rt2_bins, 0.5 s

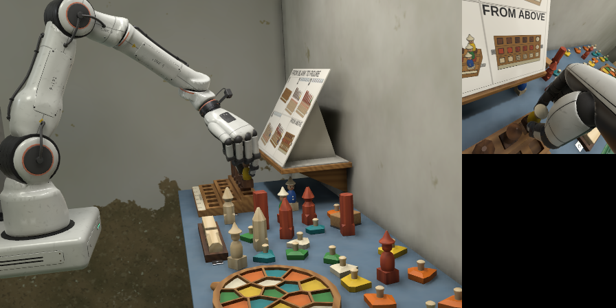R 612 220 122, 14 12 -98, 57 -82 -2, 10, tips 21 45 176, 22 87 178, 9 64 89, -15 61 79, -31 59 72. Base. Camera 399 -1310 433, 11 98 -17, 99 -12 -8

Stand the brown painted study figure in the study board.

0 128 128 122 127 127 127 255 128 128 128 128 128 128 128 128 128 128 128 128 128 128 128 128 128 128
